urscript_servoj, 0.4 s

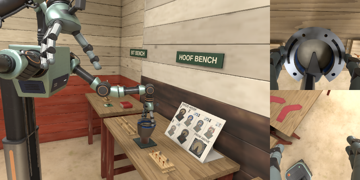R joints 42 100 113 -92 113 -46, 372 -542 635, 33 -34 -88, -54 -83 12, 126, tips 0 -75 146, 12 74 147, -12 74 147. L joints 48 -1 50 0 -97 112, 649 232 171, 1 0 -100, 37 -93 0, 121, tips 0 69 147, 12 -68 148, -12 -70 147. Torso joints 840. Base. Camera 504 -986 675, 3 97 -22, 100 -2 4
servoj([0.7381, 1.7495, 1.9647, -1.6075, 1.9661, -0.7964]) # right
rq_move(0) # right
set_thumb([0.000, -0.075, 0.146]) # right
set_index([0.012, 0.074, 0.147]) # right
set_middle([-0.012, 0.074, 0.147]) # right
servoj([0.8307, -0.0088, 0.8727, -0.0056, -1.6908, 1.9509]) # left
rq_move(10) # left
set_thumb([0.000, 0.069, 0.147]) # left
set_index([0.012, -0.068, 0.148]) # left
set_middle([-0.012, -0.070, 0.147]) # left
set_torso([0.840])
set_base([0.000, 0.000, 0.0000])

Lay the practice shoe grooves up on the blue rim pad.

servoj([0.7401, 1.7458, 1.9649, -1.6106, 1.9696, -0.7968]) # right
servoj([0.8292, -0.0091, 0.8448, -0.0062, -1.6611, 1.9512]) # left
rq_move(40) # left
set_thumb([0.000, 0.039, 0.151]) # left
set_index([0.012, -0.046, 0.152]) # left
set_middle([-0.012, -0.046, 0.152]) # left
set_base([0.000, 0.000, -0.0002])
